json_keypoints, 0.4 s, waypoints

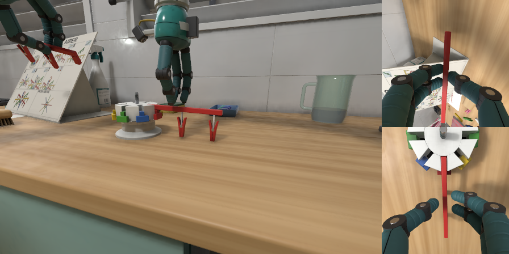R 542 31 976, 3 -1 -100, 95 -30 3, 18, tips 0 -18 146, 12 17 147, -12 17 147. L 593 302 1079, 68 8 -72, -71 28 -64, 3, tips 0 11 145, 12 -10 146, -12 -10 146. Base. Head 0 14. Camera 195 0 1001, 97 0 -25, 0 -100 0
{"right": {"points": [538.9, 31.8, 1095.7, 523.9, 36.3, 975.3, 560.0, 24.8, 976.3], "thumb": [0.0, -18.2, 145.5], "index": [11.5, 16.6, 146.6], "middle": [-11.5, 16.9, 146.6]}, "left": {"points": [510.7, 292.4, 1165.7, 584.6, 304.8, 1071.3, 601.1, 298.4, 1086.2], "thumb": [0.0, 10.7, 145.0], "index": [11.5, -9.6, 146.3], "middle": [-11.5, -9.6, 146.3]}, "base": [0.0, 0.0, 0.000], "head": [-0.001, 0.250]}

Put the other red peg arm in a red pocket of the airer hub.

{"right": {"points": [523.0, -15.8, 1140.9, 517.8, -18.3, 1019.5, 554.9, -12.4, 1023.7], "thumb": [0.0, -18.5, 145.5], "index": [11.5, 16.8, 146.6], "middle": [-11.5, 17.0, 146.5]}, "left": {"points": [511.1, 290.9, 1166.4, 585.4, 302.8, 1072.4, 599.8, 297.3, 1085.1], "thumb": [0.0, 0.7, 140.6], "index": [11.5, -1.0, 142.6], "middle": [-11.5, -0.9, 142.6]}, "base": [0.0, -0.2, 0.000]}
